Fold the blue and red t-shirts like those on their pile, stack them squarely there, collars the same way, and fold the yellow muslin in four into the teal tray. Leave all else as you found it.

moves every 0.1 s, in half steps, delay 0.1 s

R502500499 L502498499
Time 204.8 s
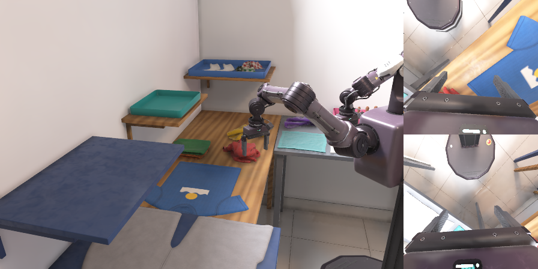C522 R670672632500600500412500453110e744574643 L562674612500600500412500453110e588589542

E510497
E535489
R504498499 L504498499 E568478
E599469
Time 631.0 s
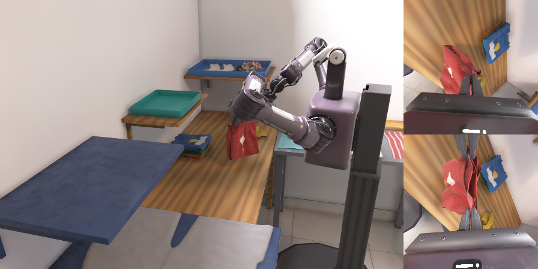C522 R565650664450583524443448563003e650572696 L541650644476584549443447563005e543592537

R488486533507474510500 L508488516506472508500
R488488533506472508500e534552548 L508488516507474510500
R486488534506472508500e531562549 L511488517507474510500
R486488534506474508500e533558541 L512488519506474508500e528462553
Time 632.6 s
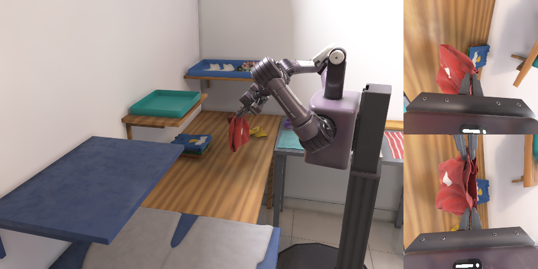C522 R557645684430572502430432523003e671599715 L546645655441572537430432523005e563571564

hold
hold
R500496496
hold
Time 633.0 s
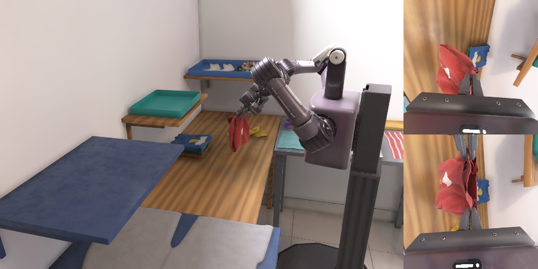C522 R557645684430572502430432523003e672599715 L546645655441572537430432523005e563571564

R502498495
hold
R501498497
hold
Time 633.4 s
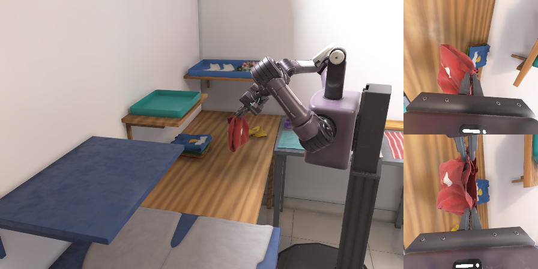C522 R557645683430572502430432523003e671599715 L546645655441572537430432523005e563571564

hold
hold
hold
hold
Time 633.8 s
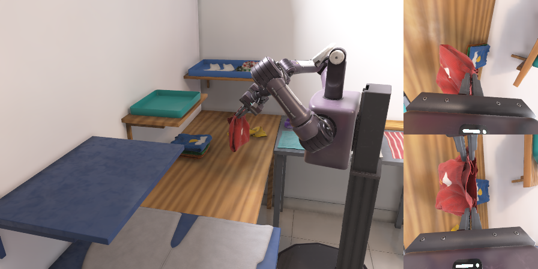C522 R557645683430572502430432523003e671599715 L546645655441572537430432523005e563571564

hold
hold
hold
hold
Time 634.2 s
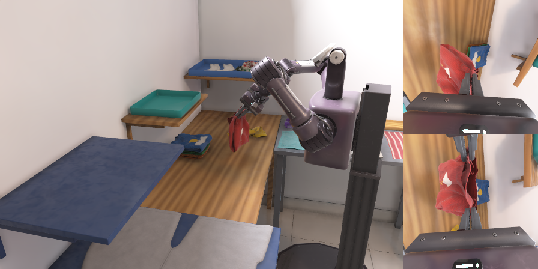C522 R557645683430572502430432523003e671599715 L546645655441572537430432523005e563571564

hold
B501500500
B507499500
B518497500
B531495499
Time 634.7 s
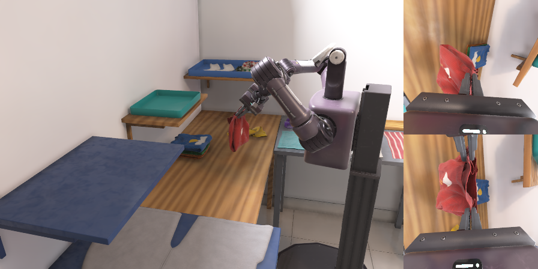C522 R556645684430572502431432523003e670599716 L546645655441572537430432523005e562571565

B539494499
L495504503 B542493500
B538494500
B530495500
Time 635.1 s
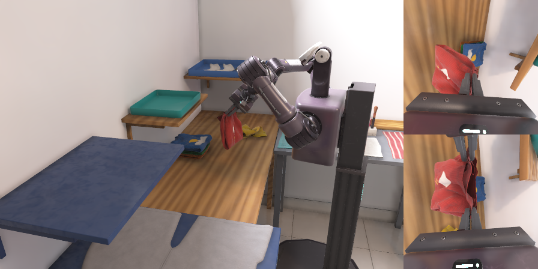C522 R541646696431572502430432523003e655599728 L530646667442573537430432523005e546571577

B518497500
B507499500
hold
hold
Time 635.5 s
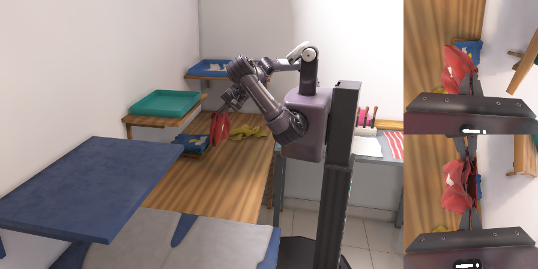C522 R536645700430572502430432523003e651599731 L525645671442572537430432523005e542571580

hold
L496502502500498500500
hold
hold
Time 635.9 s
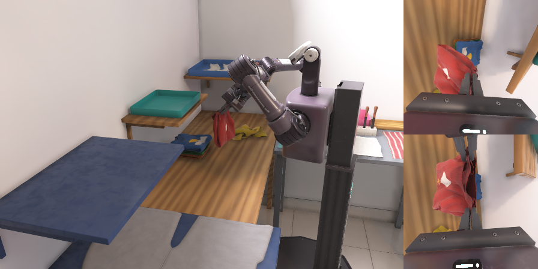C522 R536645699430572502430432523003e651599730 L526645671441572537430432522005e542571580

hold
hold
R501498497
hold
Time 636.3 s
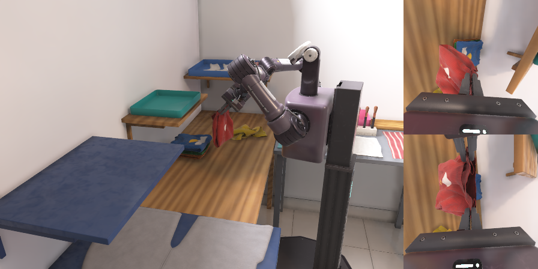C522 R536645699430572502430432523003e651599731 L526645671441572537430432522005e542571580

hold
L501500497
hold
hold
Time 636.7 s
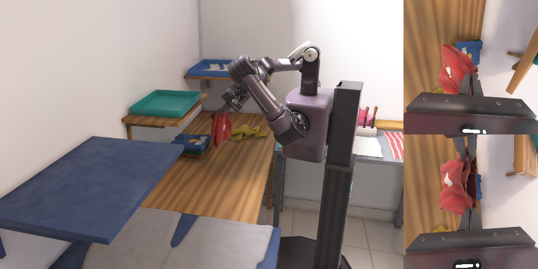C522 R536645699430572502430432523003e651599731 L525645671441572537430432522005e542571580

L501498497
hold
hold
hold
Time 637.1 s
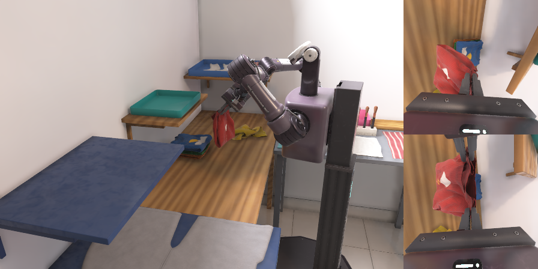C522 R536645699430572502430432523003e651599731 L525645671441572537430432522005e542571580

hold
hold
hold
hold
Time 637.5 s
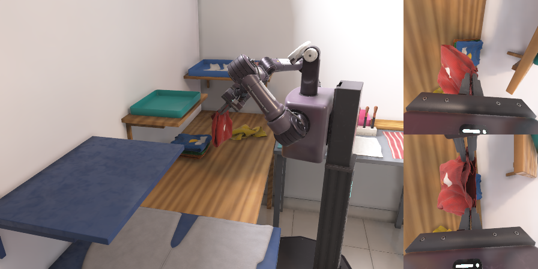C522 R536645699430572502430432523003e651599731 L525645671441572537430432522005e542571580

hold
R497498499501498502500 L497498499501498502500
R492498502503498505500 L494496501503498505500e514492506
R485496506502498508500 L488496504503498510500e524486510
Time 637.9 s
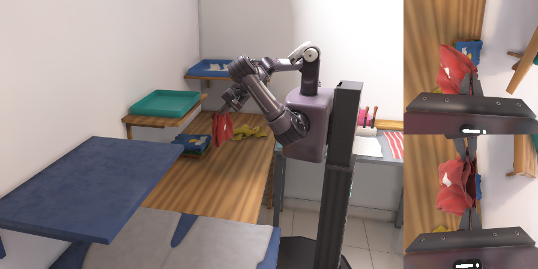C522 R536645699430571502431432522003e651599731 L525645671441572536431431522005e542571581

R480496506504496512500 L487496505504496512500e524488515
R475496509505494513500 L480496506505494513500e517494518
R472494511506494515500 L477496508505494513500e512500523
R472494511507494517500 L477494508506494515500
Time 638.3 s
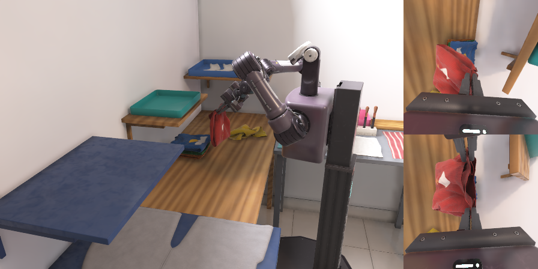C522 R531645701425566501436426519003e651601731 L522645673434566536436425518005e547568583

R473496510507494517500 L478494505504494516500
R474496507503494514500 L480496506503496514500
R474500507502494512500 L480500506505496513500
R474504507504494512500 L480506504504496512500
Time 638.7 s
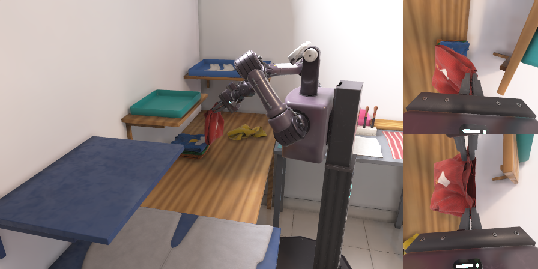C522 R525644704418557500444419513003e651605733 L517644675426557535444419514005e550569588

R474508507504496512500 L480508504503494510500
R476512506501496511500 L480512506503494510500
R477512508501494511500 L480514506502496512500
R478514505504494512500 L480514504502496512500
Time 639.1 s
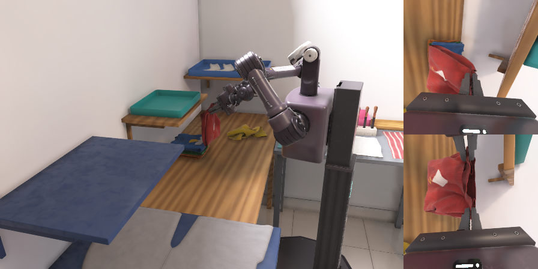C522 R519646706414550498450414510003e650607734 L512646677420550534450414510005e551571594

R478514505503496510500 L481514503503496510500
R480516504502500508500 L480514501502498508500
R482516500501500506500 L481516503501500506500
R483516502501500506500 L481520503503502505500
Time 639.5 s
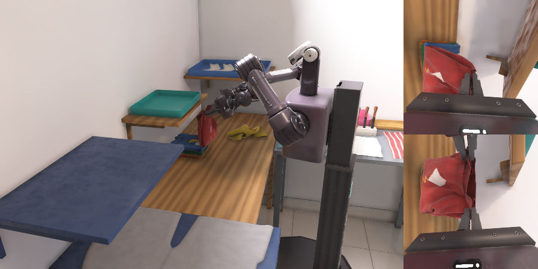C522 R514650708410544496456411507003e647610735 L507650678416544532456410508005e551574600

R483518502501502506500e480498501 L481520503503502505500
R483520502 L481520503500502504500
R484518504502502504500 L481518503
R485520501501502502500 L483520502500502500500
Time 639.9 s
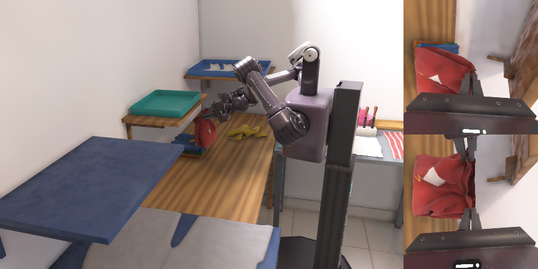C522 R510654709409541497459409507003e644610735 L503654680415540533460409507005e550577603

R485520501499504498500 L483520502501504497500
R485520501 L480520501501504497500
R484520499501502497500 L480520501501504497500e468524495
R485520501501504497500 L481520503499504498500e468524495
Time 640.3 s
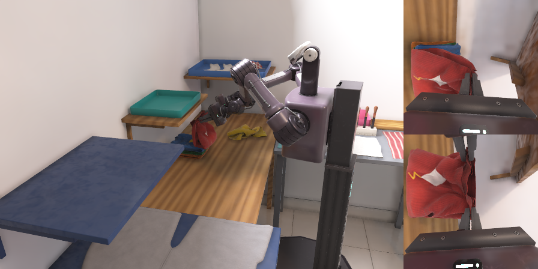C522 R506659710409541499459409508003e639610735 L498659681416542535459409508005e547579603

R485518501499504498500 L483520502498504496500
R488516502499502498500 L485516501
R489514501499502498500 L487514500501502497500e477520494
R493510499499502498500 L490512498e473522492
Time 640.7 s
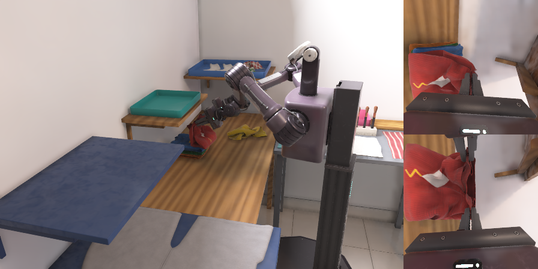C522 R503664711410543501457410510003e634609735 L494664682418544537457410510005e542583602

R495506498 L492508498e478520493
L497502499
R501500497
hold
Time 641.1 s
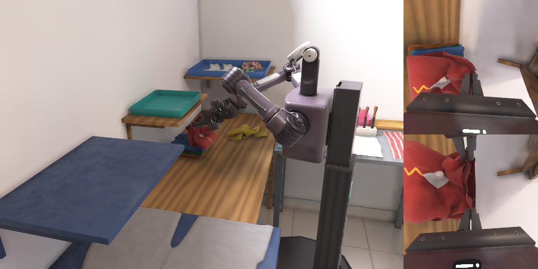C522 R501666712410544502456411511003e632610735 L492666682419544537456411510005e538586600

hold
hold
hold
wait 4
Le472524490
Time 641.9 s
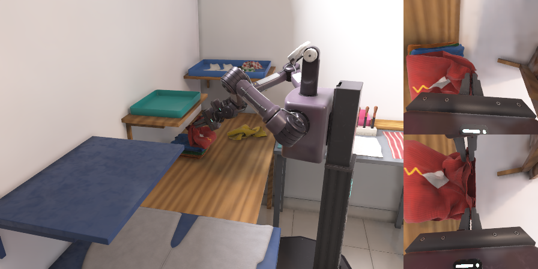C522 R501666712410544502456411511003e632610735 L492666682419544537456411510005e538586600

Le448548478
Le444562475
L501500497e449566477
Le455570479
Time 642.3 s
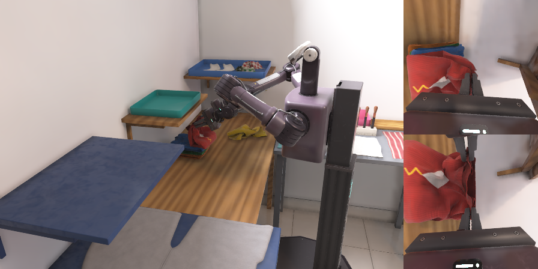C522 R501666712410544502456411511003e632610735 L492666682419545537456411510005e529594596

Le460572480
Le455598479
Le444632471
L491504491500500500500e467600477
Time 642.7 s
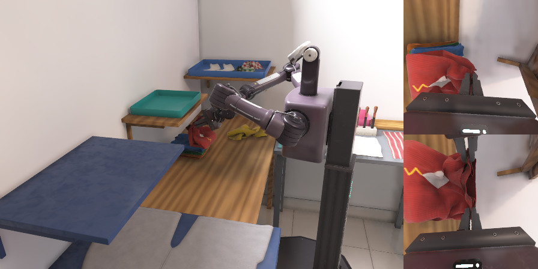C522 R502666712410544502456411511003e632610735 L494665683419544538456411511005e522607593

Le483576489
L503498496e491560491
R504496498 Le495532498
Re492494498
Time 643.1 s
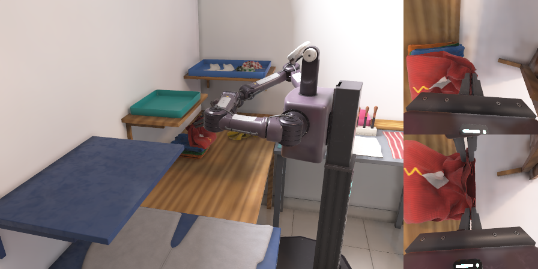C522 R501666711410544502456411511003e632610735 L492666682419545538456411511005e517625590

hold
hold
L503500496
hold
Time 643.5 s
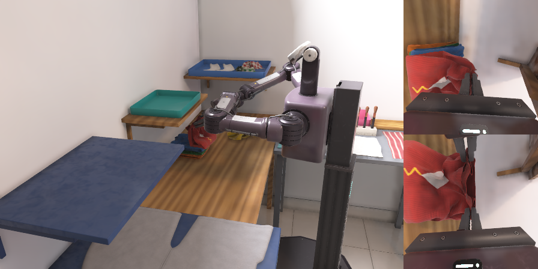C522 R501666711410544502456411511003e631609734 L492666682419544538456411511005e517626589

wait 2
R499500498 L501502497
R496506500502502499500 L496506497e497494499
R493512499 L492510498
R488514499 L488514499
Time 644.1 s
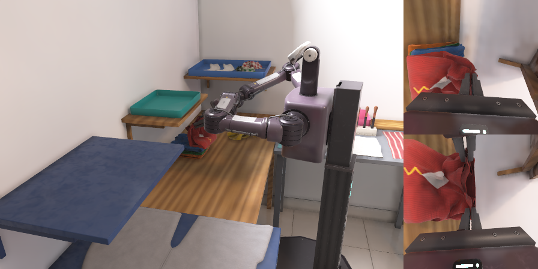C522 R501666712410544502456411511003e631609734 L492667683419544538456411511005e517625589

R486518503 L487518500499500498500
R485520501499500498500 L485520501
R485520501499502498500 L483520502
R483518502 L483520502500502500500
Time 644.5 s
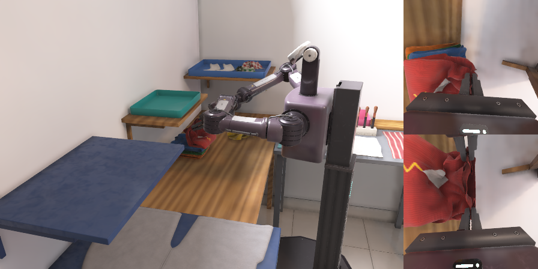C522 R497671713411545503455411511003e626610734 L489671683419545538455411511005e516626588

R483518502 L482518500
R482516500 L482516500
R483516502502502499500 L483516502501500497500
R481516503501502497500 L483516502
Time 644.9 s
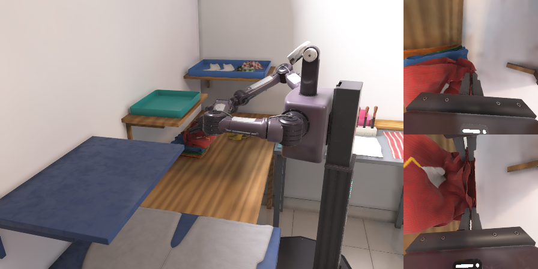C522 R493675713411546503455411511003e621611733 L484675684420546538455411512005e516626586

R481516503498502496500 L480518501499502498500
R481516503497502495500 L480516501500502496500
R481514503499500494500 L480514501499502494500
R482516500499500494500 L481514503499502494500
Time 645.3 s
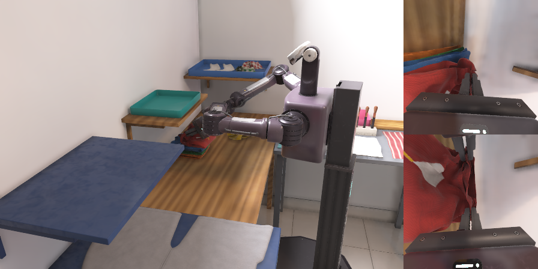C522 R489679715413548504452413513003e616612732 L480679685421548538453413512005e515626585

R481516503499502494500 L480514504499502494500
R481514503499502494500 L479514502499500494500
R481510503499500494500 L480512501499500494500
R485508501500500496500 L485510501499502494500
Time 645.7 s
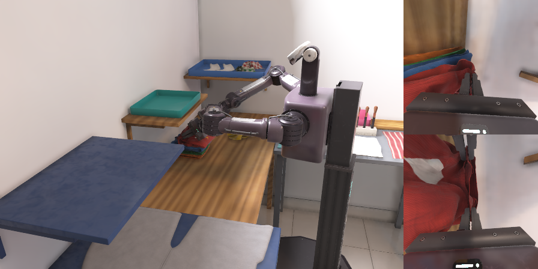C522 R484683716415553504448416514003e611613730 L475683687424552538449415514005e515627585

R488506499 L488506499
R493504499499502498500 L493504499499500498500
hold
hold
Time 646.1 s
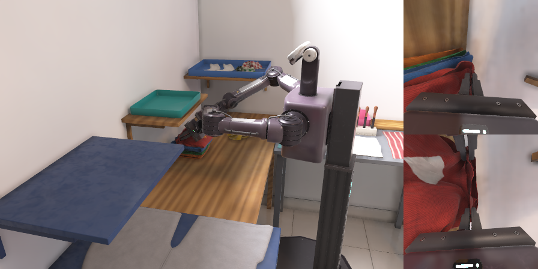C522 R481685717417555504446417515003e607614728 L472685687426555538446417515005e515627585

R501498497
L501498497
hold
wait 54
L502498499e499536494
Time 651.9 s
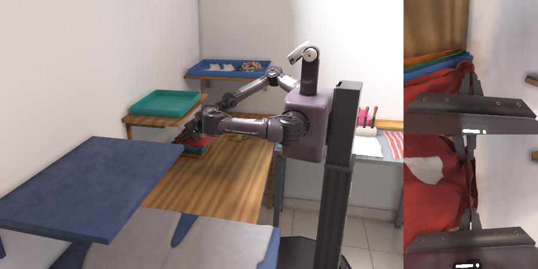C522 R481685717417555504446417515003e607614728 L472685687426555538446417515005e515627585

Le497562486
Le498564483
Le503562485
Le507562487
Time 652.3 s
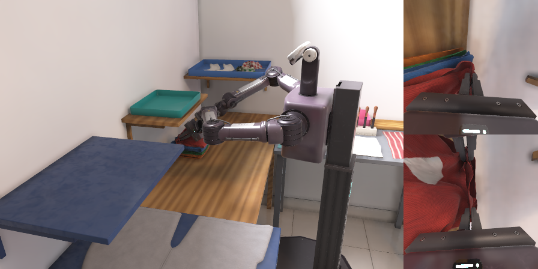C522 R481685717417555504446417515003e607614728 L472685687426556538446417515005e515637583

Le510562488
Le513558491
Le517556493
hold
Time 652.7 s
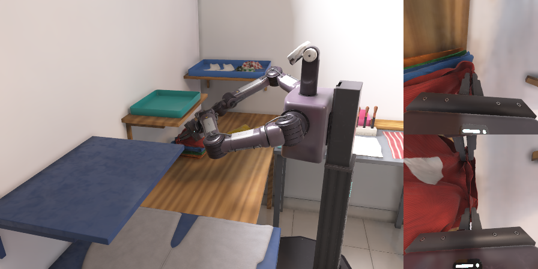C522 R481685717417555504446417515003e607614728 L472685687426556538446417515005e517651580

Le504514500
hold
hold
hold
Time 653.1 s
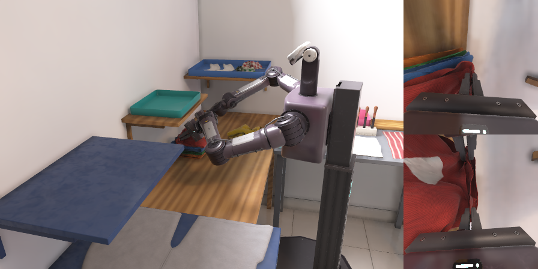C522 R481685717417555504446417515003e607614728 L472685687426555538446417515005e519656579

hold
R499500498 L500500496
R496500497500498500500 L497500495
R494500494 L495500496
R492502493500498500500 L493502495502498499500
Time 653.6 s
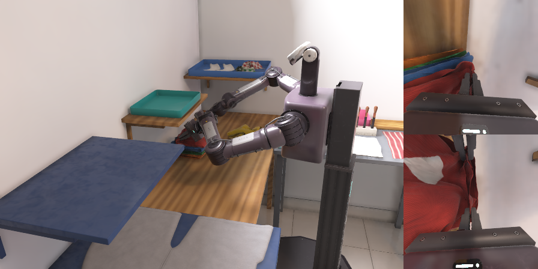C522 R480685717417555504446417515003e606614728 L471685687426555538446417515005e519656579

R490504494500498500500 L490504494
R488504495500498500500 L488504495
R486502496500498500500 L488502495
R486502496 L488504495
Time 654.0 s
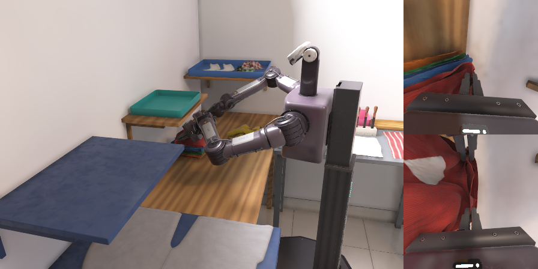C522 R478687716417555502445417514003e604615727 L469686687426555538446417514005e519655578

R489504497499500498500 L489504497499500498500
R492504498 L492502498
R494502497 L495502498
R496500497502500499500 L496502497
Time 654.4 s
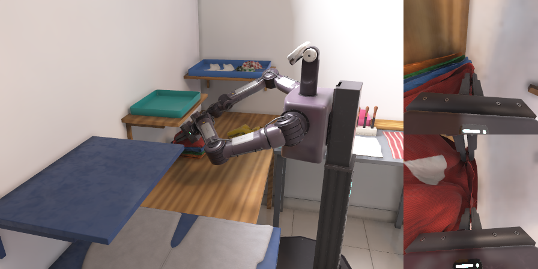C522 R475688715417556502445418514003e601616726 L466688686426556538445418515005e518655578

R499498498
hold
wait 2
L499498498
hold
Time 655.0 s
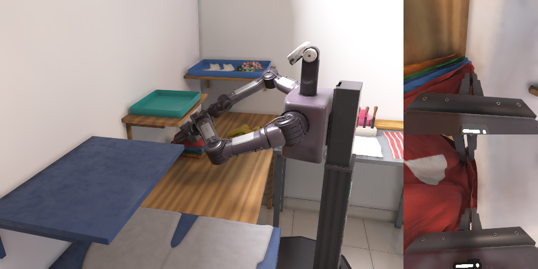C522 R475688715418557502444418514003e601616725 L466688686426556538445418515005e518655578

hold
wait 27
R499496498500500500525 L501496497500500500523
R497492499 L499492498
R497490499499500503500 L496490500
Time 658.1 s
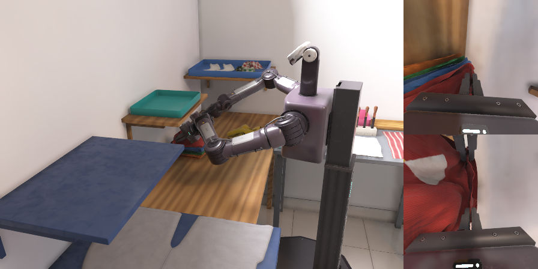C522 R474688716418557502444418514003e600616725 L465688686426556538445418515005e518655578

R496490500 L494490501501498502500
R496490500501500502500 L496490500
R495490498501500502500 L496490500
R497492499 L496492497
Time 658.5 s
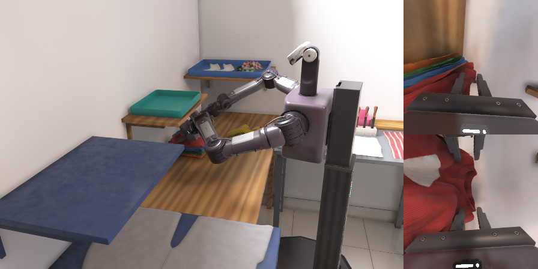C522 R473686716417555502445417514028e600616725 L464686687426556537445418514028e518654579

L499496498
R501496497
L501498497
hold
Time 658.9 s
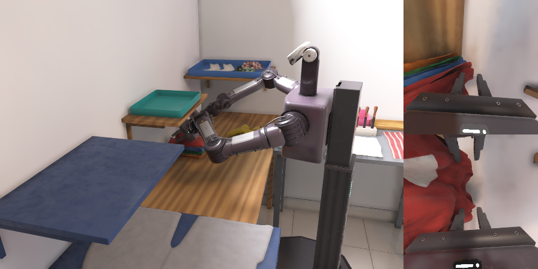C522 R473685716417555502446417514028e600616725 L463685687426556537445418514028e518654579

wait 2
R496498500 L496498500501500502500
R490498503501500502500 L490498503
R486498503 L486496503499500503500
R487496505502500504500 L486494503500502504500
